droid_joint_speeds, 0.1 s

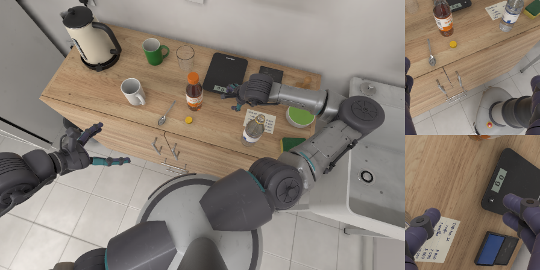R joints 122 89 52 133 68 64 -119, 306 -282 217, 46 5 -89, 87 -24 43, 46, tips 0 -30 97, 8 27 97, -8 27 97. L joints 136 67 75 135 128 48 -99, 246 75 401, 22 -73 -64, -96 -27 -3, 83, tips 0 50 96, 8 -49 97, -8 -49 97. Torso joints 428. Camera 30 -26 821, 32 -17 -93, -47 -88 0

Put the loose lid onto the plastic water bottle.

[-0.60, -1.23, -0.41, -0.05, -0.49, -0.28, -0.07, 0.44, 0.000, 0.054, 0.001, 0.000, -0.037, -0.001, 0.000, -0.037, -0.001, 0.00, 0.00, 0.00, 0.00, 0.00, 0.00, 0.00, 0.00, 0.000, 0.000, 0.000, 0.000, 0.000, 0.000, 0.000, 0.000, 0.000, 0.000]
